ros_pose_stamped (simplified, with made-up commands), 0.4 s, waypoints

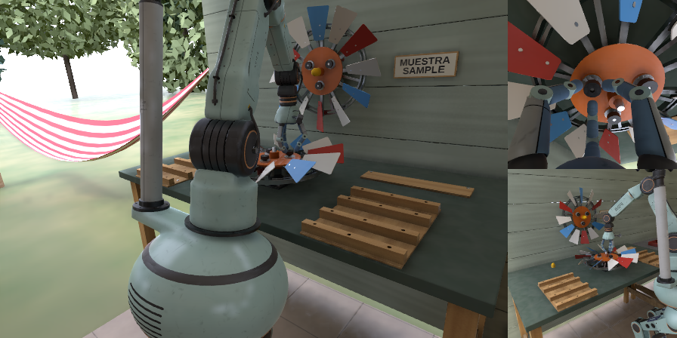R 403 152 118, 0 1 -100, -48 87 0, 34, tips 0 -25 146, 22 13 147, -22 13 146. Base. Camera -472 -474 390, 70 64 -31, 66 -75 -6
pose: {position: {x: 0.4028, y: 0.1525, z: 0.1181}, orientation: {x: -0.250, y: 0.968, z: 0.003, w: 0.003}}
gripper: {position: 0.0344}
thumb: {thumb_x: 0.0000, thumb_y: -0.0253, thumb_z: 0.1462}
index: {index_x: 0.0216, index_y: 0.0127, index_z: 0.1466}
middle: {middle_x: -0.0218, middle_y: 0.0128, middle_z: 0.1463}
base: {forward: 0.0000, left: 0.0000, turn_left: 0.000}

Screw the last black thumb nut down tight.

pose: {position: {x: 0.4031, y: 0.1524, z: 0.1111}, orientation: {x: -0.595, y: 0.804, z: 0.002, w: 0.003}}
gripper: {position: 0.0237}
thumb: {thumb_x: 0.0000, thumb_y: -0.0196, thumb_z: 0.1462}
index: {index_x: 0.0158, index_y: 0.0092, index_z: 0.1467}
middle: {middle_x: -0.0165, middle_y: 0.0096, middle_z: 0.1464}
base: {forward: 0.0000, left: -0.0004, turn_left: 0.000}
